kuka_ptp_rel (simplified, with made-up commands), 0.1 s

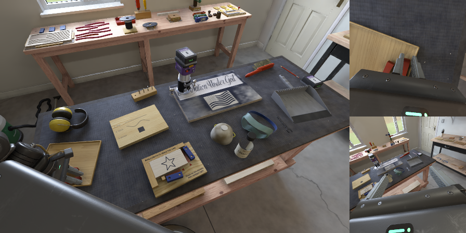R joints 110 144 -45 144 -53 37 -70, 209 -483 500, 94 19 -29, 22 -97 7, 110. L joints 82 103 -131 129 -33 -12 -139, 208 450 33, 18 -29 -94, -85 -52 0, 20. Torso joints 830. Base. Head 20 50. Camera 122 26 668, 60 22 -77, 34 -94 0

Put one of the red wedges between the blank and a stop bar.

L: GRIP(0.4)
